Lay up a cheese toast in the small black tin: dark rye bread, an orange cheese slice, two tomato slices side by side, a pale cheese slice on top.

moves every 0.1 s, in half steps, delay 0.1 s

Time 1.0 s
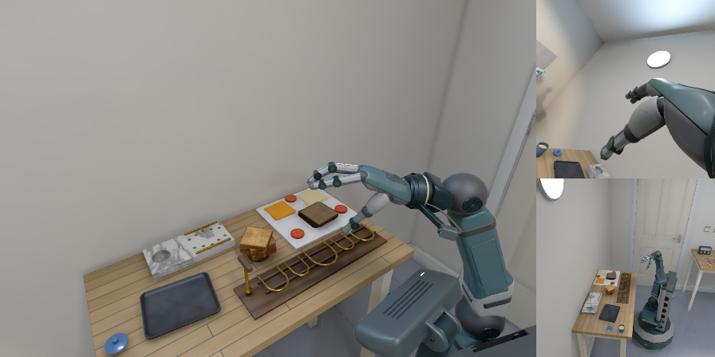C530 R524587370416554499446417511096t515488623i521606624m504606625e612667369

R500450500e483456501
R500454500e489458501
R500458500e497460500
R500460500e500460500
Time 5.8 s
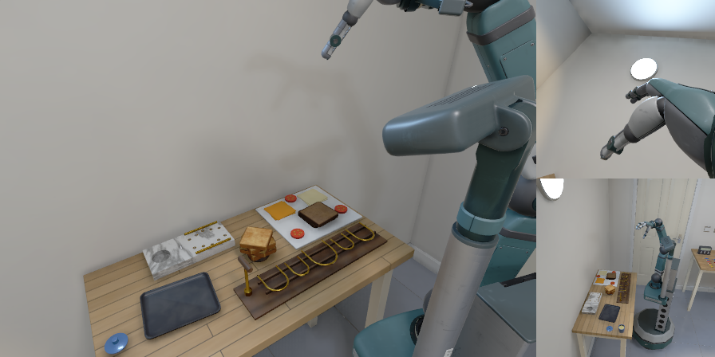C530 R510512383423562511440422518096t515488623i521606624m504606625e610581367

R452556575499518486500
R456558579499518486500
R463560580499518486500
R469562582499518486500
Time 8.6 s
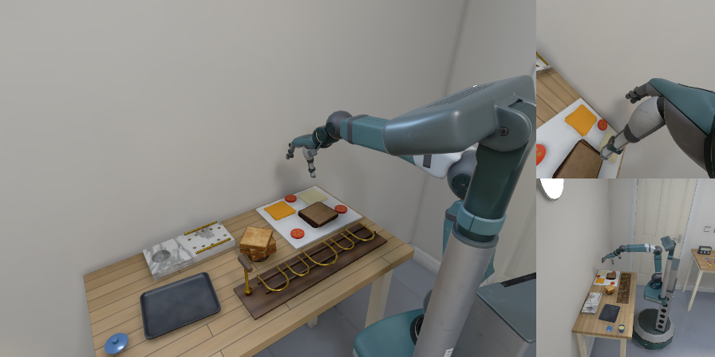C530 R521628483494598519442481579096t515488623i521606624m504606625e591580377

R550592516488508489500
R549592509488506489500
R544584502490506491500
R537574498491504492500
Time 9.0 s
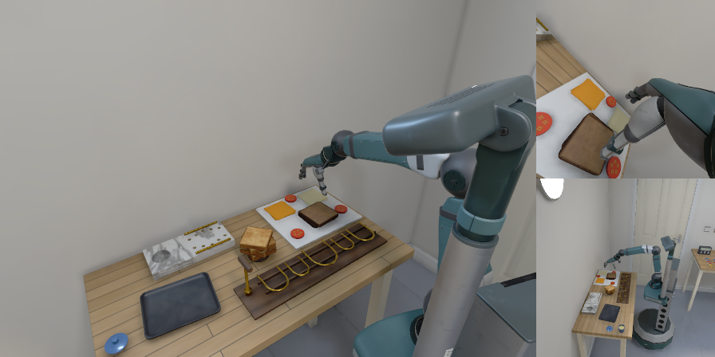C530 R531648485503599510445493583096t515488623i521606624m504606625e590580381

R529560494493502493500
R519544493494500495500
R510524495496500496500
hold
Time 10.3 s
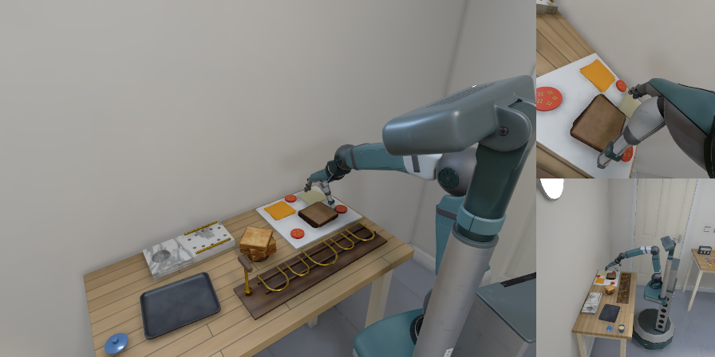C530 R537660483507600504446500584096t516478619i522618618m504622623e589581383

hold
hold
R500534503
R499566504
R496570504
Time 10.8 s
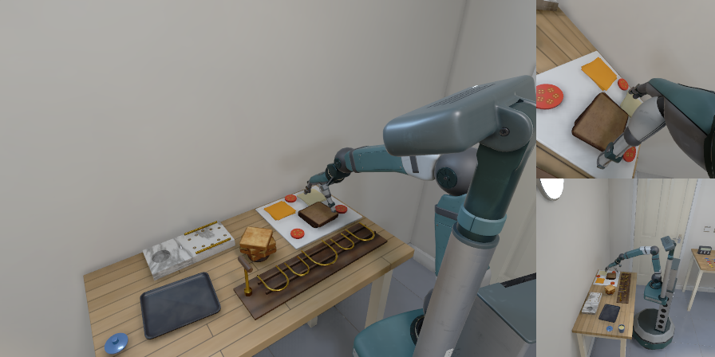C530 R537665484507600504446500584096t516478619i522618618m504622623e589581384

R497558500
R500546500
R500534500501502501500
R500526500
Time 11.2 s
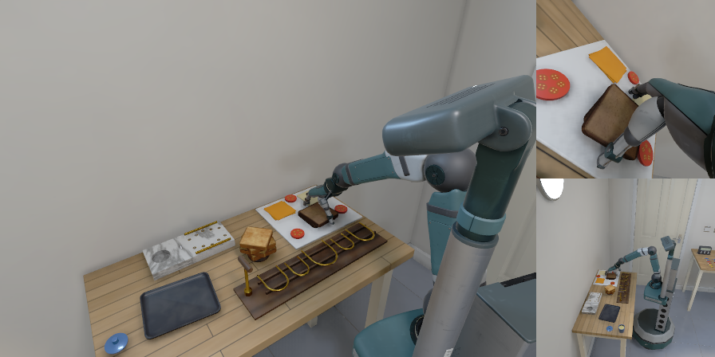C530 R536678484507600504446500584096t516478619i522618618m504622623e586582390

R500518500500500500500
R500510500
hold
hold
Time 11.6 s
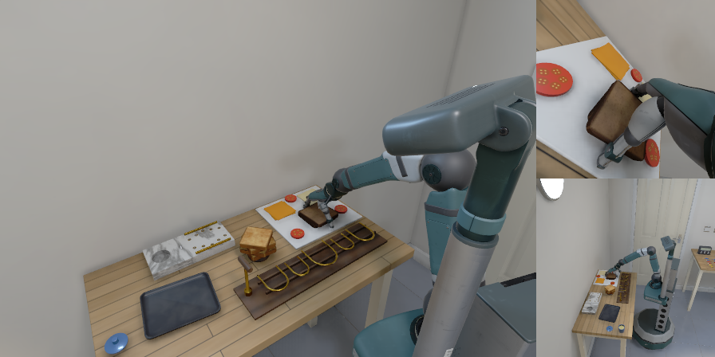C530 R536680484507600505446499584096t516478619i522619618m504623622e585583391

Rm501498500
R500500500t499502501
R500490500t499504501m501497501
R500480500t500505502
R500484500t501500500m500500501
Rt500497499m499501500
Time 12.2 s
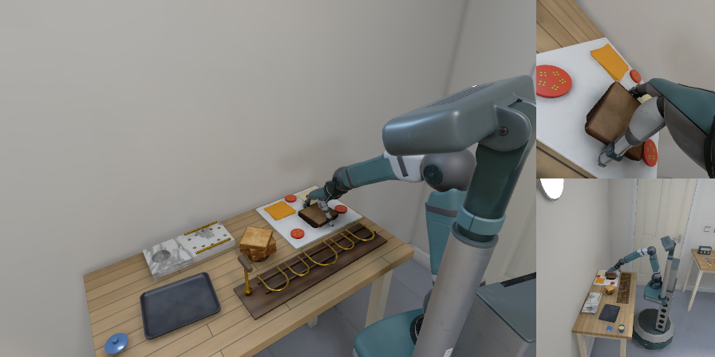C530 R536678484507600504446500584096t515481620i522619618m505620623e586583390

R500498500m499502500
Rt500498499
R500500500t501501501i500497502m500497501
Rt500513505i499485507m500485504
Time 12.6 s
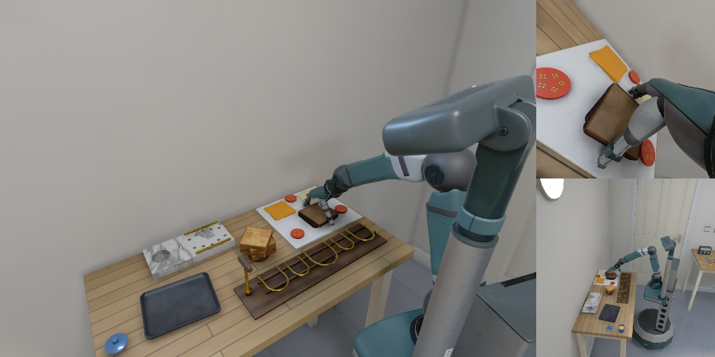C530 R536677484507600504446500584096t516478619i522619618m504622623e586582390

Rt498520505i499482507m500478505
Rt498526504i500481506m500478504
Ri500490503m500478502
Ri501498501m500479500
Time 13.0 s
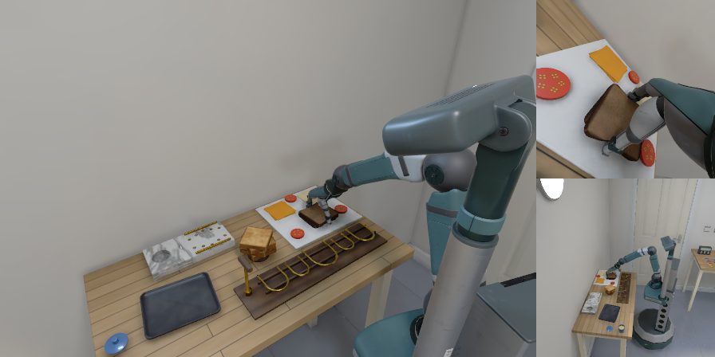C530 R536677484507600505446500584084t514499625i521597627m504600628e586582390

Rt500507501m500483499
Rt500508501i501500500m500487498
Rt501511499i500497500m500491497
Ri500496501
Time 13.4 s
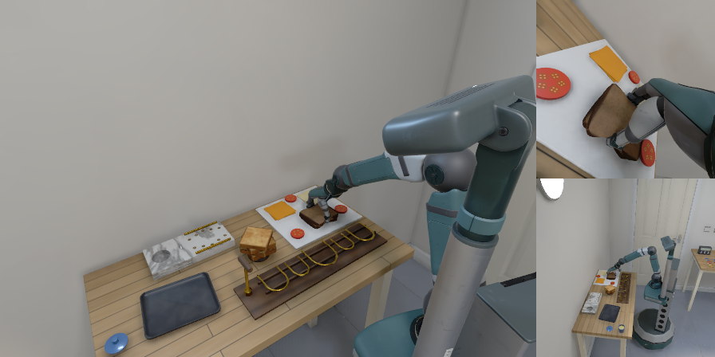C530 R536677484507600505446500584070t514505625i522597627m504584628e586582390

Rt501508499i500495500
Ri500494501
Ri500497500
Ri500495500
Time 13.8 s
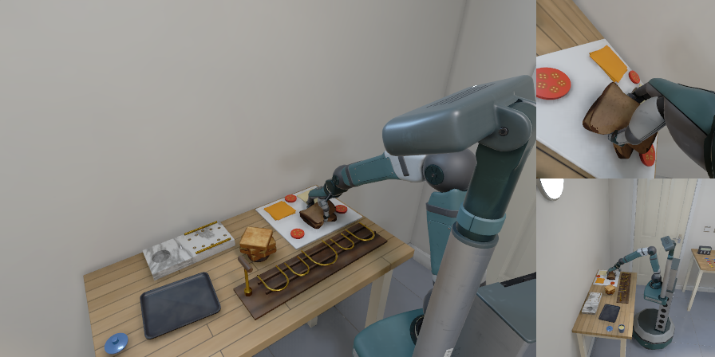C530 R536677484507600504446500584059t515512624i522591628m504580625e586582390

hold
R500492500i500494500
R500482500i500494499
R500472500i500494499m500498500
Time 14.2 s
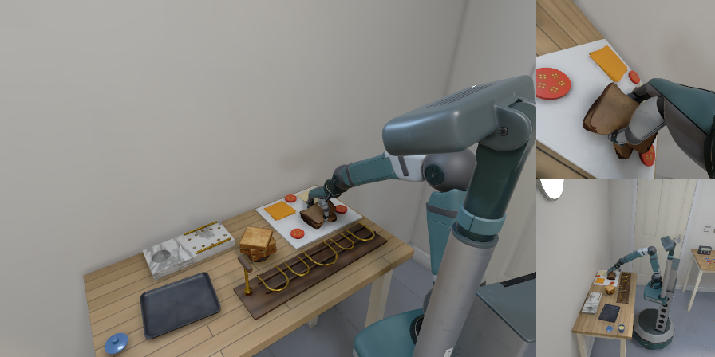C530 R536676484507600504446500584055t515513624i522587627m504580625e586582389

R500468500i500494499
R500472500i499494499
R500476500
R500484500
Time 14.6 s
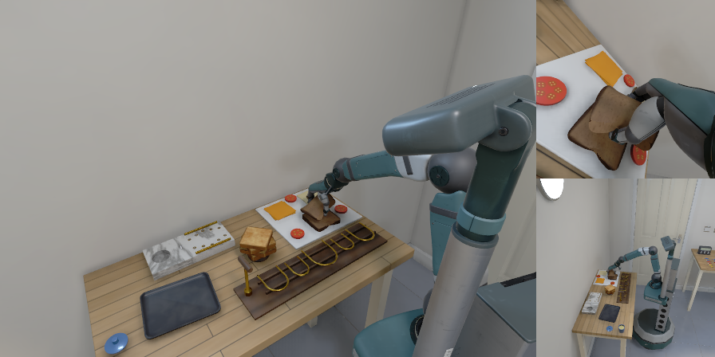C530 R536671484507600505446500584049t515515624i521581626m504578625e587582387

hold
hold
hold
hold
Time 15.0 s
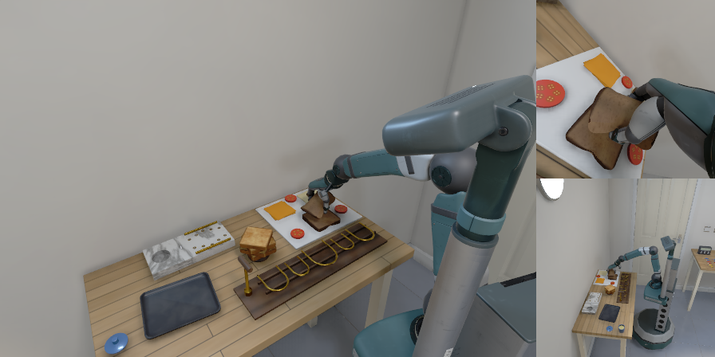C530 R536669484507600504446500584048t515515624i521579626m504578625e587581387

hold
hold
hold
hold
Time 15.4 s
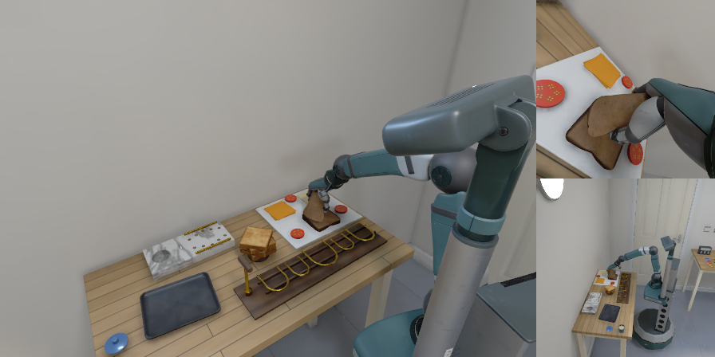C530 R536669484507600504446500584048t515515624i521579626m504578625e587581387

hold
R505508497497506503500
R510516495497512506500
R508518494496512507500
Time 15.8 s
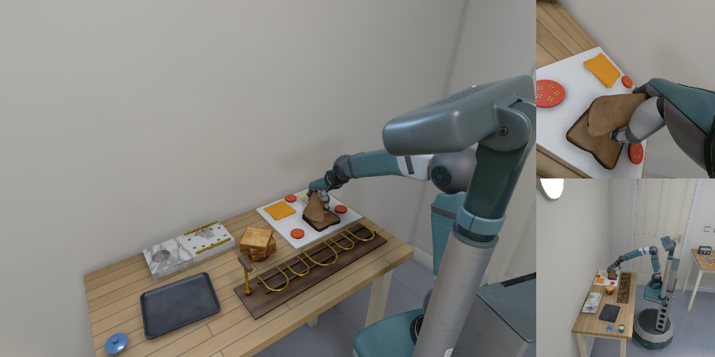C530 R537670484505600503449500586048t515515624i521579626m504578625e588581387

R502516491496510507500
R499516489496508504500
R497512489496506504500
R495506493
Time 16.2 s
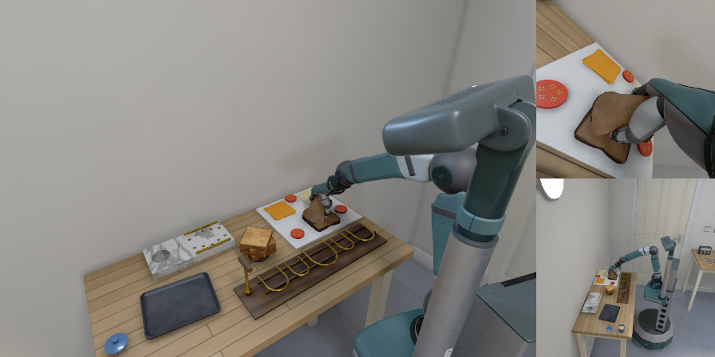C530 R537674482501600500455500589048t515515624i521579626m504578625e588581387

hold
hold
hold
Rt500483500i500516500m500517500
Rt501479501m500521501
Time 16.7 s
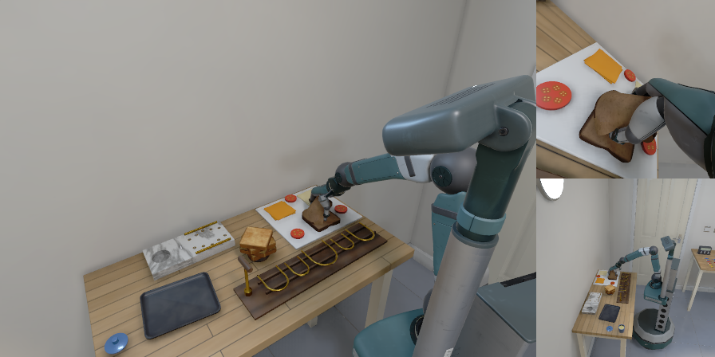C530 R537674481500600500456501590048t515515624i521579626m504578625e588581386

Rt502476498i501521497m500521500
Rt501479495i501520495m500521497
Rt500483494i501516496m500519497
Rt499489496i501510497m500515497
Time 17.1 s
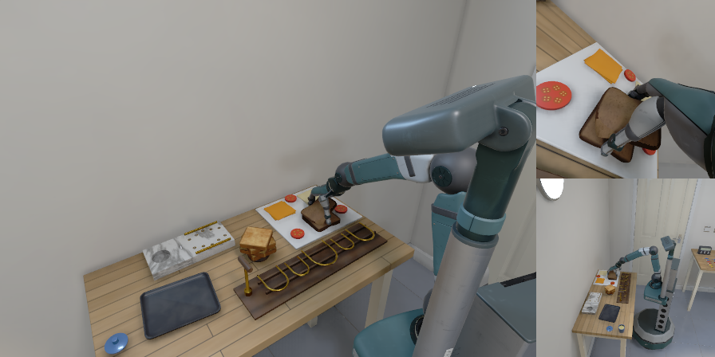C530 R537674481500600499456501590096t517489623i521602624m504603625e588581386

Ri501507498m500510499
Ri501506498m500507499
Ri500506498
hold
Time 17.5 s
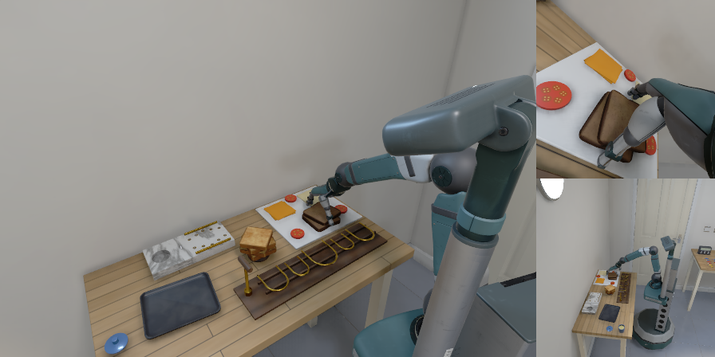C530 R537674481500600500456501590096t516478619i523617619m504622623e588581386

hold
R509502508505490494500
R515506516509482487500
R512514513509478484500
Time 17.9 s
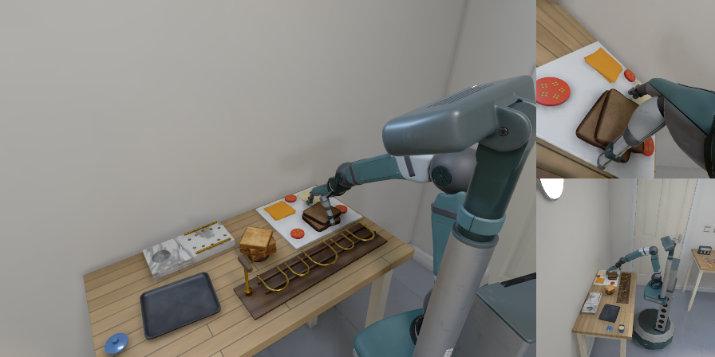C530 R538675483505600503450500587096t516478619i522617619m504622622e587582387

R505516507506480487500
R503510503504490493500
R501504501
hold
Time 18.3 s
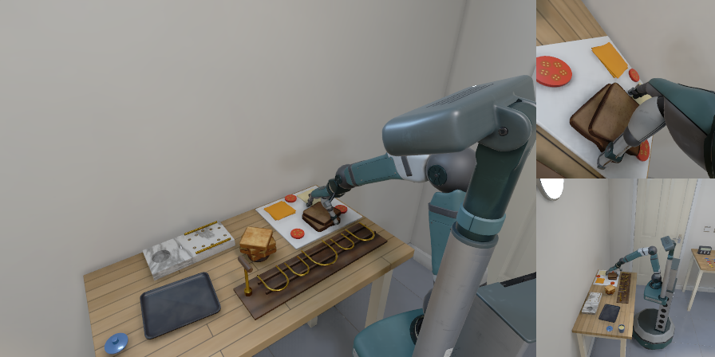C530 R539677484511599507442500582096t516478619i522617619m504622622e587582389

hold
Rt500508503i499493503m500491502
Rt499515505i499485506m500484504
Ri499488505m500485503
Rm500488501
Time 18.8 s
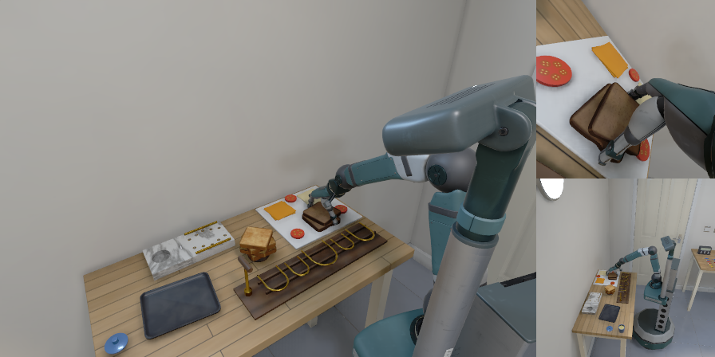C530 R539677484511599507443500582096t515487623i521604625m504611625e587582389

Rm500493500
Ri500499500
Rm500498500
Ri500498500
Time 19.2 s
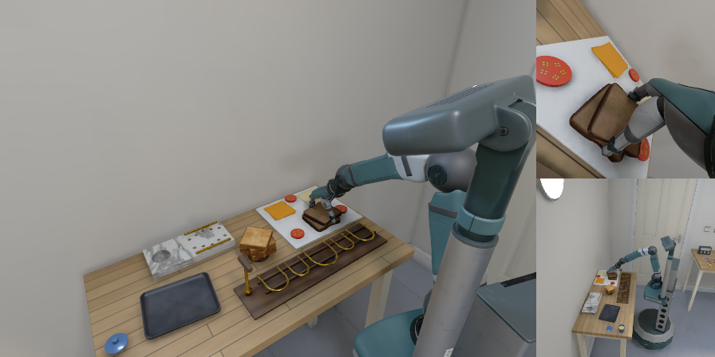C530 R539677484511599507443500582096t515492624i521602625m504602626e587582389

hold
hold
hold
R500500500499508504500
R501500501496516510500
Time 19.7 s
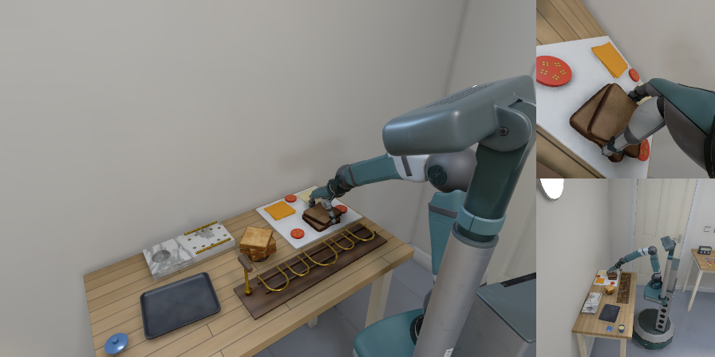C530 R539677484510599507443500582095t515492624i521601625m504602625e587582389

R501500501495518512500
R501500501493518510500
R503500500493516510500
R503500500496512507500
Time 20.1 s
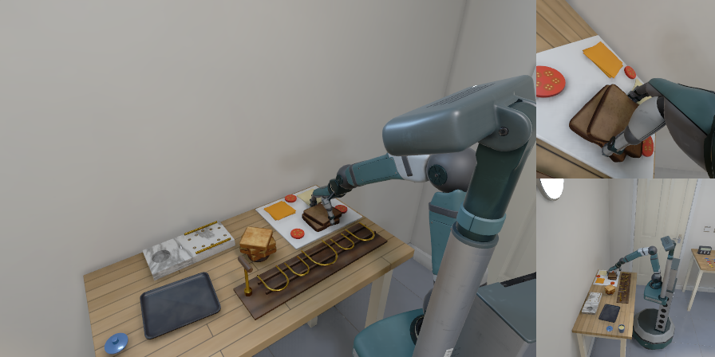C530 R539677484504600502453500588095t514492624i521601625m504602625e587582389

R501500501499506504500
R501500501499502501500
hold
hold
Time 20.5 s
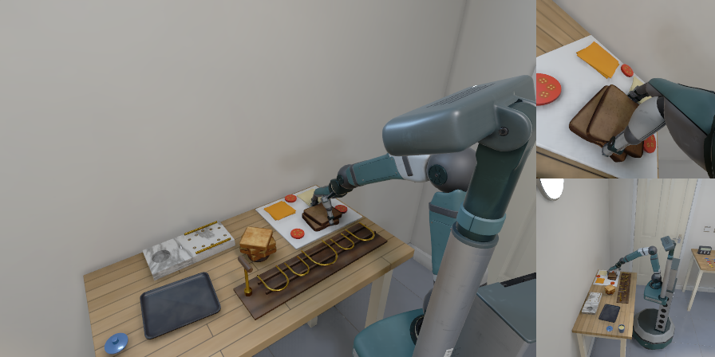C530 R539677484500600500458500591095t514492624i521601625m504602625e587582389

Rt501510501i500495501m500493500
Rt500522501i500485502m500479500
Rt500521501
Rt500516500i500488501m500483500
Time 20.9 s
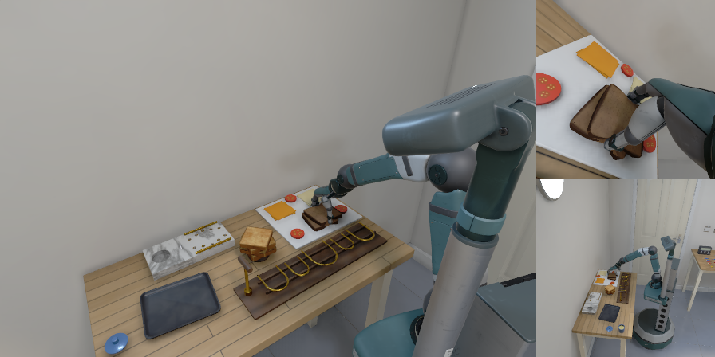C530 R540677484500600500458500591073t515503625i521592627m504590626e587582389

Ri500491499
Ri500492499
Ri500493499
Ri500495499
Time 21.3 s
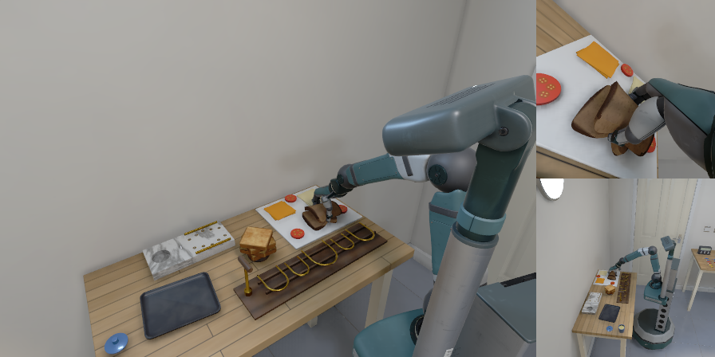C530 R540677484500600500458500591054t515511625i521581626m504580626e587582389

hold
hold
hold
hold
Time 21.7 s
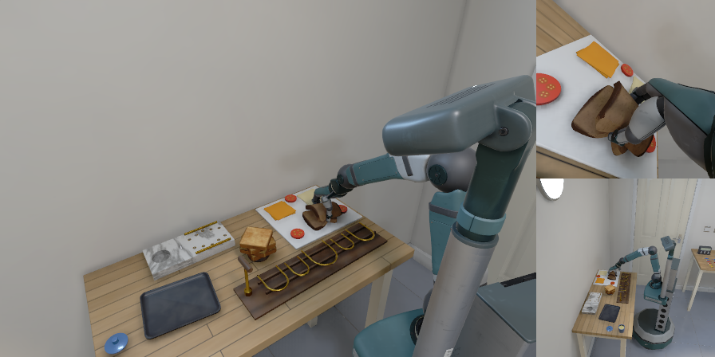C530 R540677484500600500458500591052t515512625i521579625m504579626e587582389

R500490500
R500478500
R500468500
R500464500
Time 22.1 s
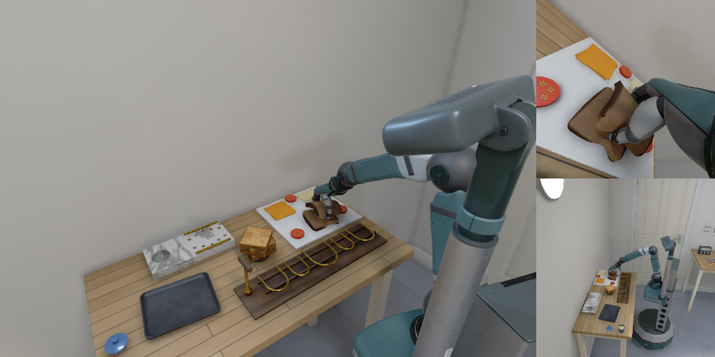C530 R540674484500600500458500591050t515514625i521578625m504579626e587582388

R500464500
R500470500
R500482500
R500494500
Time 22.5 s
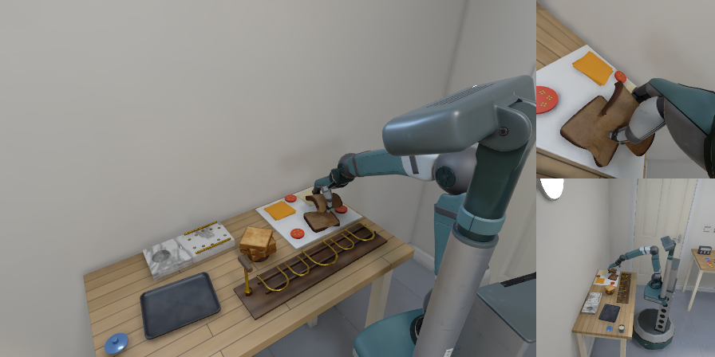C530 R539667484500600500458500591048t515515625i521578625m504578626e589581385

hold
hold
hold
R483492495500496500500
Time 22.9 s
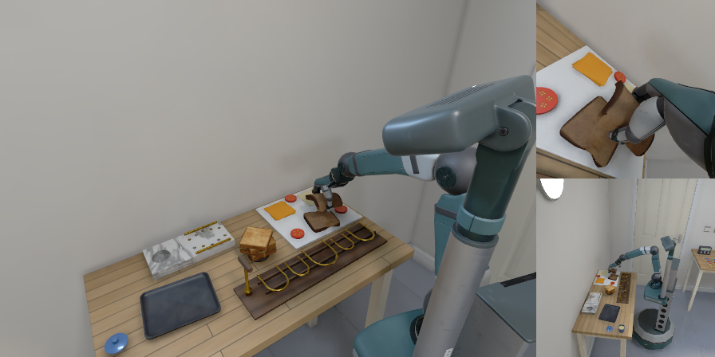C530 R539667484500600500458500591048t515515625i521578625m504578626e589581385

R463484491500492500500
R445478486500488500500
R430474483500484500500
R417470476500480500500
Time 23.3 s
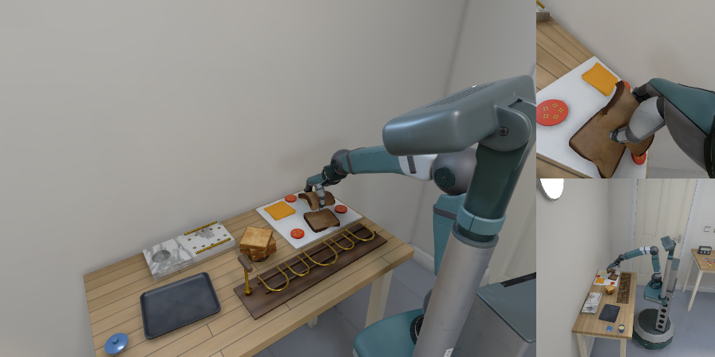C530 R529662481500600500450500587048t515515625i521578625m504578626e587581385

R408468471500478500500
R405474466500478500500
R403480459500478500500
R404484454501480501500
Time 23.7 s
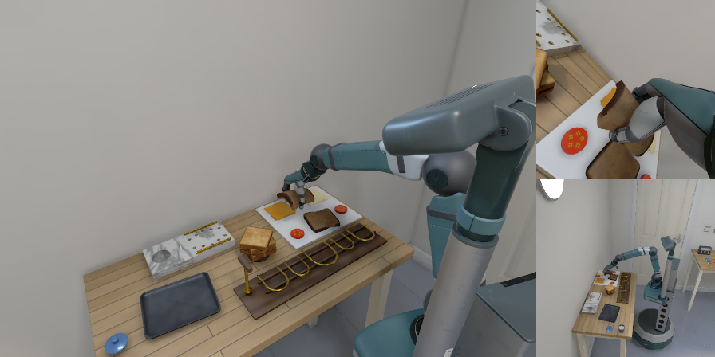C530 R509657475501600500437501578048t515515625i521578625m504578626e582582387

R405490450500480500500
R406494449500478500500
R408498444500478500500
R410498438501480501500
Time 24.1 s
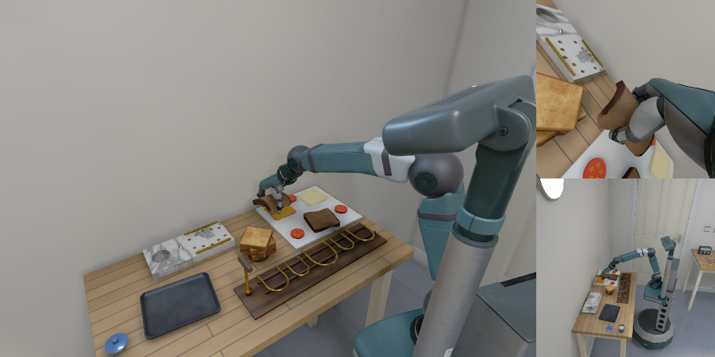C530 R489655464502600501425501566048t515515625i521578625m504578626e576584388

R413498435500480503500
R416500432500480500500
R420502431500480500500
R421500426500480500500
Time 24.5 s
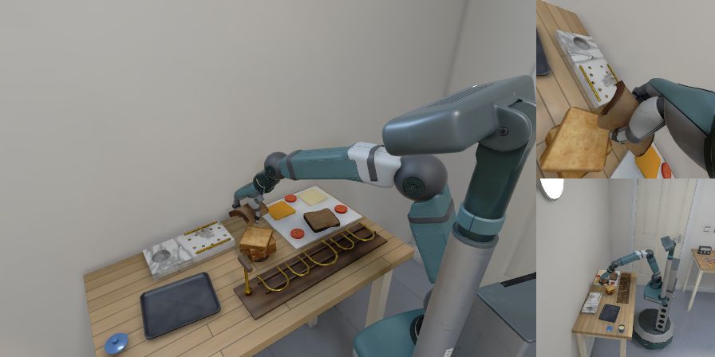C530 R471655450502600501416501554048t515515625i521578625m504578626e569586388

R426500423501480501500
R428504422501480501500
R429504420499482501500
R430506419499482501500
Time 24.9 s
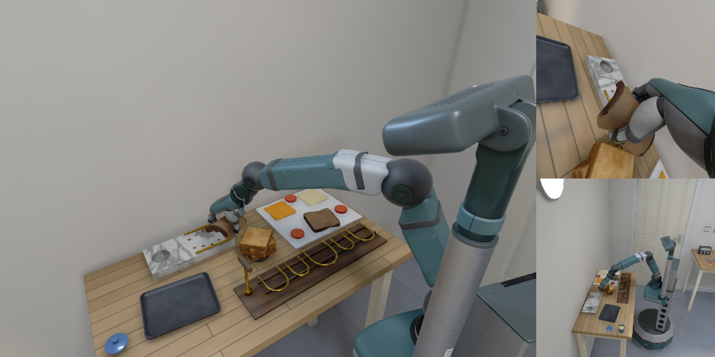C530 R458656436501600502409500542048t515515625i521578625m504578626e563588387

R433510416500482500500
R437516414500482500500
R440520414500482500500
R446524414501482501500
